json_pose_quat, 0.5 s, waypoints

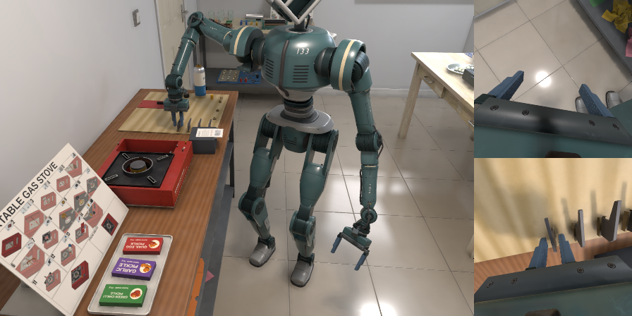R 184 -514 843, 0 1 -100, -43 90 0, 23. L 224 370 468, 51 -17 -84, -35 -94 -2, 110. Base. Camera 1339 557 1618, -71 -46 -53, -54 84 -1
{"right": {"position": [0.184, -0.514, 0.843], "rotation": [0.000, -0.220, 0.976, 0.003], "gripper": 0.023}, "left": {"position": [0.224, 0.370, 0.468], "rotation": [0.038, 0.945, -0.172, 0.276], "gripper": 0.110}, "base": [0.000, 0.000, 0.000]}

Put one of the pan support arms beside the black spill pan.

{"right": {"gripper": 0.000}, "left": {"position": [0.224, 0.370, 0.467]}}
